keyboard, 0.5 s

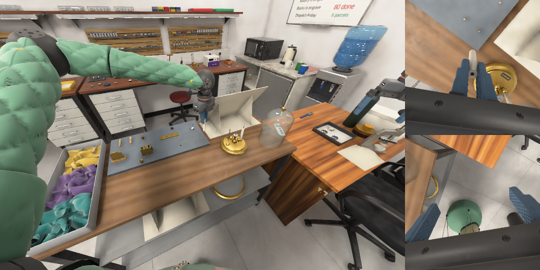R 657 280 428, 0 100 1, 89 0 -47, 110. L 7 417 590, 0 100 0, 68 0 73, 12. Base. Head 4 41. Camera 602, 0 66 75, 100 0 0

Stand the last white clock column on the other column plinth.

L> d105 r45 s16 x5
